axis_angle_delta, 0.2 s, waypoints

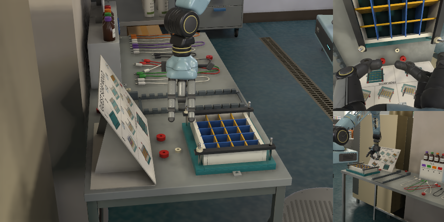R 664 352 1020, -1 6 -100, -5 100 6, 30, tips 0 -28 158, 30 124 157, 0 25 160, -30 125 157. Base. Camera 571 1829 1736, 9 -89 -44, -100 -9 -2

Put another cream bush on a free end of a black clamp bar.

position: 0.7 4.2 -4.5; rotation: 0.13 -0.19 -0.97 1.6; gripper: 3.0; thumb: 0.0 0.0 0.0; index: 0.0 0.0 0.0; middle: 0.0 0.0 0.0; ring: 0.0 0.0 0.1
base: 0.0 0.0 0.0
